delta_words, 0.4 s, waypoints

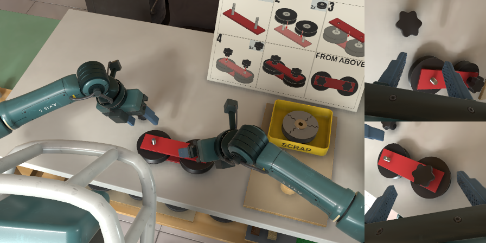R 23 839 549, -38 79 48, 91 23 34, 100. L -130 855 649, 40 90 14, 90 -36 -26, 60. Camera 922, -3 80 60, 100 3 0

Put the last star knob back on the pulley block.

R right 8 down 20 near 10 tipaway 23 ccw 17 tipright 2 open 10 L left 8 up 3 away 45 tipnear 16 ccw 40 tipleft 16 close 1
